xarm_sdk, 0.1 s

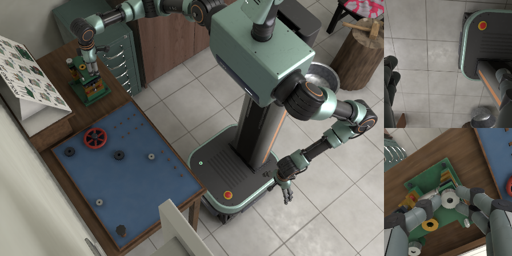R 447 -503 984, 1 4 -100, 46 89 4, 17, tips 0 -17 145, 12 18 147, -12 17 147. L 92 310 714, 0 0 -100, 0 -100 0, 126, tips 0 75 145, 12 -74 147, -12 -74 147. Base. Camera 787 543 2446, -30 -35 -89, -79 62 2
right.set_servo_cartesian([446.9, -502.9, 984.3, 177.9, -0.2, 152.7])
right.set_gripper_position(115)
right.move_thumb(0.0, -17.0, 144.8)
right.move_index(11.5, 17.6, 146.7)
right.move_middle(-11.5, 16.8, 146.6)
left.set_servo_cartesian([92.3, 309.9, 714.0, -180.0, 0.1, 0.0])
left.set_gripper_position(850)
left.move_thumb(0.0, 75.1, 145.4)
left.move_index(11.5, -74.1, 146.5)
left.move_middle(-11.5, -74.1, 146.5)
base.move(0.0, 0.0, 0.0)

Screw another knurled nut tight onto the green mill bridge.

right.set_servo_cartesian([444.9, -502.1, 984.3, 178.3, -0.2, 125.7])
right.set_gripper_position(15)
right.move_thumb(0.0, -11.8, 143.0)
right.move_index(11.5, 12.9, 145.3)
right.move_middle(-11.5, 12.9, 145.4)
left.set_servo_cartesian([92.4, 309.9, 714.0, -180.0, 0.1, 0.0])
